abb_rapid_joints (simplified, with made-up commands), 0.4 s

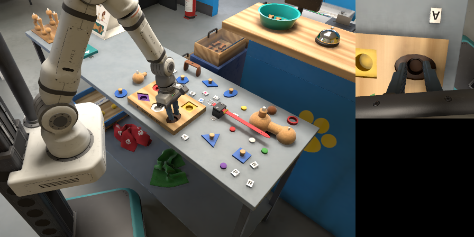R joints -18 23 132 -29 23 93, 458 83 48, 14 -15 -98, -74 -67 -1, 27. Torso joints 502. Base. Camera 297 -693 814, 16 69 -70, 98 -22 0
MoveAbsJ [-17.8,23.1,131.6,-29.3,22.7,92.8], v10, fine, tool0;
g_MoveTo 26.9;
Set_torso [501.7];
Set_base [0.0,0.0,0.0];

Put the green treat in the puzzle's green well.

MoveAbsJ [-8.7,24.4,124.0,-16.9,25.1,59.1], v200, fine, tool0;
g_MoveTo 39.9;
Set_base [-0.2,0.0,0.0];
